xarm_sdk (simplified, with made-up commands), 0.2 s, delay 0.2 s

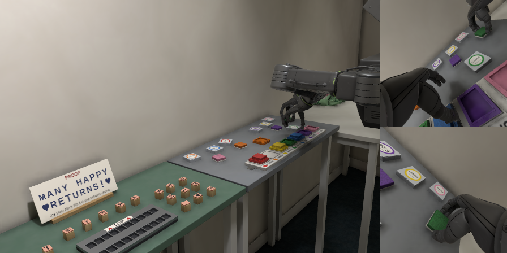R 608 -349 23, 0 0 -100, 100 1 0, 37, tips 13 14 105, 19 63 105, 5 63 105, -8 35 47, -18 34 43. L 467 -130 58, 0 0 -100, -100 -4 0, 66, tips 12 0 105, 20 -78 106, 5 -78 105, -8 -34 54, -18 -33 48. Base. Camera -230 1364 555, 64 -71 -29, -75 -66 -5
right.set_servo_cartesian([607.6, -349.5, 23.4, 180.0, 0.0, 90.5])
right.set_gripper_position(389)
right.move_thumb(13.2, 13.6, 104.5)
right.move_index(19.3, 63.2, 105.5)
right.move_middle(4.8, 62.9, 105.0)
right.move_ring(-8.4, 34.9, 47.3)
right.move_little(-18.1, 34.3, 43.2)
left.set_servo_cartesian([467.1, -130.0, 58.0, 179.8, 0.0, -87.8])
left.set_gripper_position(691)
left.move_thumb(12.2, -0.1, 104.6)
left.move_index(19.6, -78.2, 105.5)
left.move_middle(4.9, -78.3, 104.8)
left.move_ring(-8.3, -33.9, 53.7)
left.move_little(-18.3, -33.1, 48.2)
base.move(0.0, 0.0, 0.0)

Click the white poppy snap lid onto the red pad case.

right.set_servo_cartesian([581.1, -296.7, 63.9, 180.0, 0.0, 90.5])
right.set_gripper_position(235)
right.move_thumb(14.7, 31.9, 100.5)
right.move_index(18.5, 53.7, 104.0)
right.move_middle(5.4, 53.7, 102.9)
right.move_ring(-8.4, 35.0, 47.2)
right.move_little(-17.7, 34.3, 43.0)
left.set_servo_cartesian([540.6, -44.8, 60.0, 180.1, -0.1, -80.6])
left.set_gripper_position(689)
left.move_thumb(12.2, -0.5, 104.6)
left.move_index(19.5, -78.5, 105.5)
left.move_middle(4.8, -78.0, 104.8)
left.move_ring(-8.3, -34.2, 55.0)
left.move_little(-18.1, -32.6, 49.8)
base.move(0.1, 0.0, 0.0)
